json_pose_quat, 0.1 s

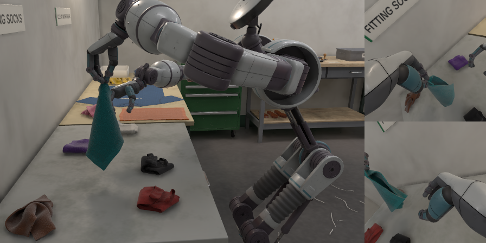R 670 -117 997, 0 81 -59, 100 0 0, 46, tips 21 25 153, 30 91 155, 6 91 155. L 709 104 1172, 0 0 -100, -97 26 0, 0, tips 20 -54 151, 29 -70 155, 6 -63 151. Base. Camera 586 1332 1394, -12 -95 -30, -99 12 1
{"right": {"position": [0.670, -0.117, 0.997], "rotation": [0.320, -0.631, -0.629, -0.322], "gripper": 0.046, "thumb": [0.021, 0.025, 0.153], "index": [0.030, 0.091, 0.155], "middle": [0.006, 0.091, 0.155]}, "left": {"position": [0.709, 0.104, 1.172], "rotation": [0.002, 0.610, -0.793, -0.001], "gripper": 0.000, "thumb": [0.020, -0.054, 0.151], "index": [0.029, -0.070, 0.155], "middle": [0.006, -0.063, 0.151]}, "base": [0.000, 0.000, 0.000]}

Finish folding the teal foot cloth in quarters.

{"right": {"position": [0.669, -0.111, 0.999], "rotation": [0.326, -0.628, -0.628, -0.325], "index": [0.030, 0.090, 0.155], "middle": [0.006, 0.090, 0.155]}, "left": {"position": [0.709, 0.105, 1.172], "thumb": [0.025, -0.070, 0.144], "index": [0.029, -0.053, 0.148], "middle": [0.006, -0.062, 0.151]}}
